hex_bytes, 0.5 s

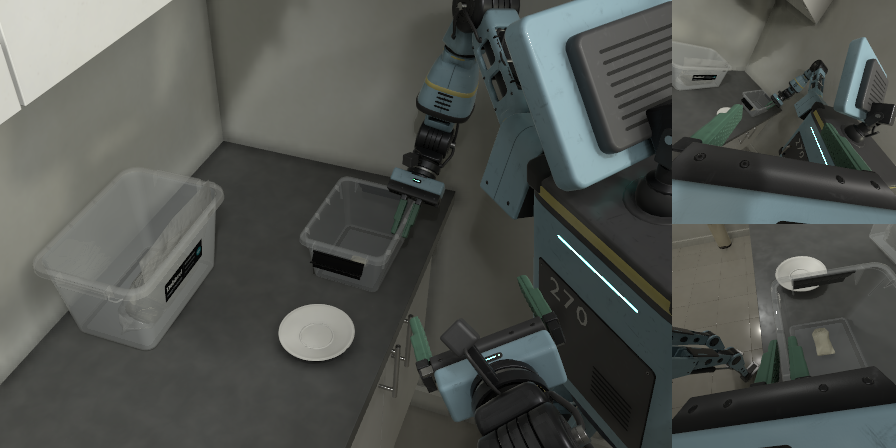R 129 987 1171, -36 66 -66, -92 -11 39, 13. L 140 560 534, -8 19 98, 92 -36 15, 110. Camera 1097, 0 64 77, 100 1 0

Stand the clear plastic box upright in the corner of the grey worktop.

8C9884751800800800FFF800800800800800800000
